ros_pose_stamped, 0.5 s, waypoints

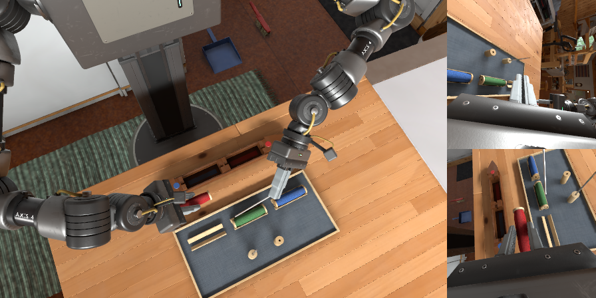R 483 -57 128, -2 63 -77, 100 3 0, 24. L 555 132 178, 61 -62 -50, -6 -66 75, 3. Base. Camera 685 -61 935, -35 15 -93, 40 92 0
right_pose: {position: {x: 0.4827, y: -0.0571, z: 0.1277}, orientation: {x: -0.655, y: -0.676, z: -0.234, w: 0.243}}
right_gripper: {position: 0.0241}
left_pose: {position: {x: 0.5545, y: 0.1323, z: 0.1783}, orientation: {x: 0.858, y: 0.105, z: 0.304, w: 0.400}}
left_gripper: {position: 0.0028}
base: {forward: 0.0000, left: 0.0000, turn_left: 0.000}

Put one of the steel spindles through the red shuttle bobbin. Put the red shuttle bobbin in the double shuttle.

right_pose: {position: {x: 0.4825, y: -0.0571, z: 0.1279}, orientation: {x: -0.655, y: -0.677, z: -0.234, w: 0.242}}
right_gripper: {position: 0.0000}
left_pose: {position: {x: 0.5142, y: 0.1398, z: 0.1684}, orientation: {x: 0.772, y: 0.179, z: 0.282, w: 0.541}}
left_gripper: {position: 0.0002}
base: {forward: 0.0002, left: 0.0000, turn_left: 0.000}
